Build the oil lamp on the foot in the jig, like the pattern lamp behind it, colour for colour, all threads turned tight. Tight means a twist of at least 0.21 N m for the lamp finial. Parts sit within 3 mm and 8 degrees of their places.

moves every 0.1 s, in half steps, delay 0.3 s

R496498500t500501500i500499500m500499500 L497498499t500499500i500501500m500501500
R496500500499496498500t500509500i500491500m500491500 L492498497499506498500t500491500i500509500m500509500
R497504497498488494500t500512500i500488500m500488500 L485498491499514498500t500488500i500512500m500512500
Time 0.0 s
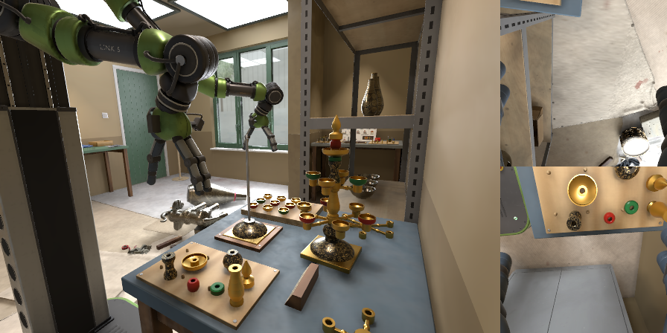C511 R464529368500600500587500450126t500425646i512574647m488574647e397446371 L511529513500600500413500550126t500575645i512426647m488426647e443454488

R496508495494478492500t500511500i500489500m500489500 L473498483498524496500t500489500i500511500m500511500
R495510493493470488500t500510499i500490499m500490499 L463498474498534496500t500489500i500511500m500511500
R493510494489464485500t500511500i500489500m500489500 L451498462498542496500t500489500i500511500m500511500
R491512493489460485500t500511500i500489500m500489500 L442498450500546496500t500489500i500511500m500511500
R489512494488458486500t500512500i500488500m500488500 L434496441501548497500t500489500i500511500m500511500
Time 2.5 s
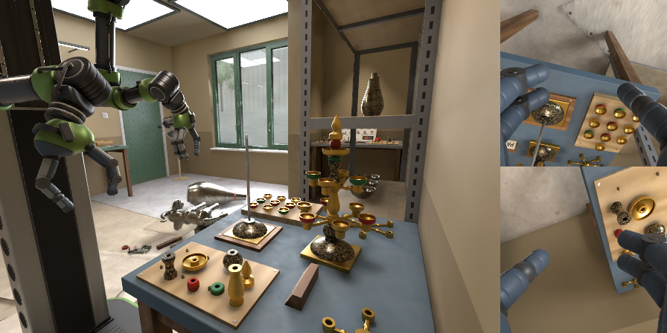C511 R422532360534594489565485575059t500461645i512538647m488538647e332474381 L446527461511599495540500592060t500539645i512462646m488462646e361470492

R372466480490454496500 L454494478494552496500
R382470482490452496500 L461494479493548494500
R391476487490452498500 L469494483495546493500
R406486492490454496500 L474494485495542493500
R419494497490458496500 L482494488498538494500
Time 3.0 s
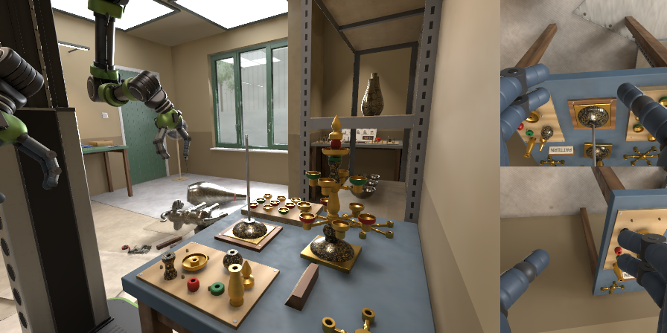C511 R396526355538592494537491592059t500461645i512538647m488538647e299469384 L436525455511599487570502572060t500539645i512462646m488462646e353464505

R433500500490462496500 L488496492498528496500
R447506503490468496500
R464506502490476496500 L498500496
R481506501
hold
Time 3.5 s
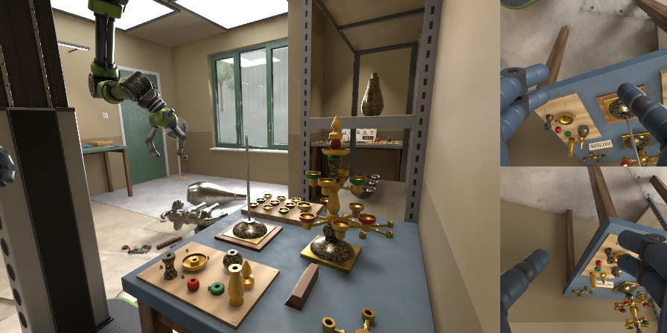C511 R378524354541591500508497600059t500461645i512538647m488538647e279456399 L431524452510598483586500551060t500539645i512462646m488462646e350459512

hold
hold
hold
B501501500
B504505500
B511513500
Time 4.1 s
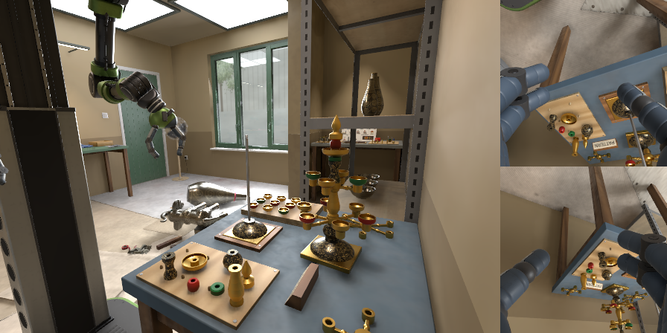C511 R375524354542591500500501600059t500461645i512538647m488538647e275452406 L431524452510598482587500550060t500539645i512462646m488462646e349459513

B519523499
B526532499
B531538499
B536544499
B540548498
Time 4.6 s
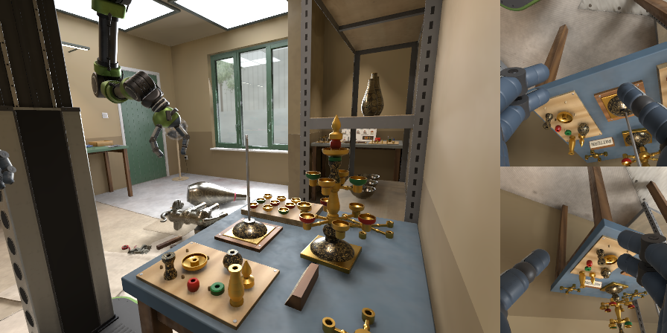C511 R380524356543590500500500600059t500461645i512538647m488538647e282452408 L436524454511598482587499550060t500539645i512462646m488462646e356459515

B541550498
B541550498
B540549498
B540547498
B537544498
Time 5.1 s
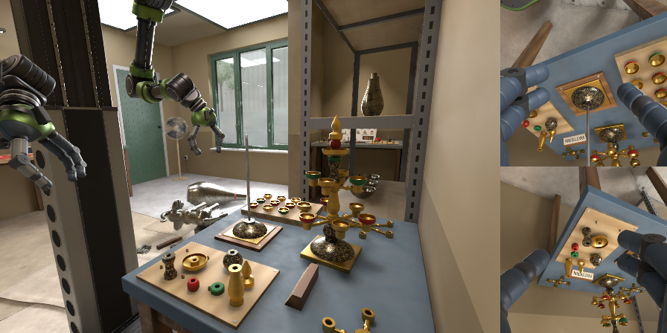C511 R410524368542591499501500600059t500461645i512538647m488538647e311452419 L467524465510598482587500549060t500539645i512462646m488462646e386459526

B530537499
B524529499
B517521500
R490502506502500499500 L490498502 B509511500
R485502506
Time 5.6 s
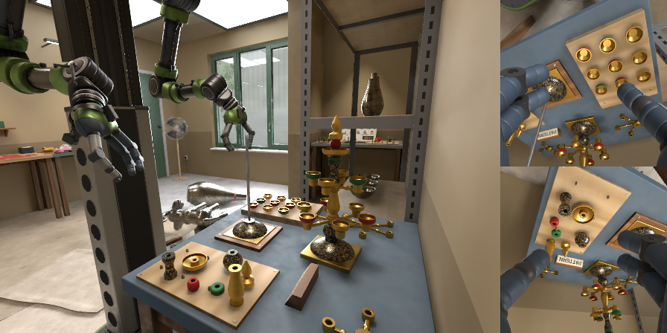C511 R438524377543590499501500600059t500461645i512538647m488538647e341454426 L496524475511598482587499549060t500539645i512462646m488462646e414460533

hold
hold
hold
hold
hold
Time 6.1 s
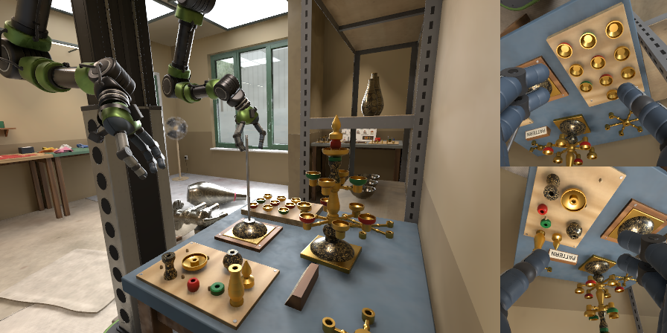C511 R445524381543590500501500600059t500461645i512538647m488538647e347453430 L502524477511598482587499549060t500539645i512462646m488462646e422460537

L509504505
L502502504
hold
R502504506
hold
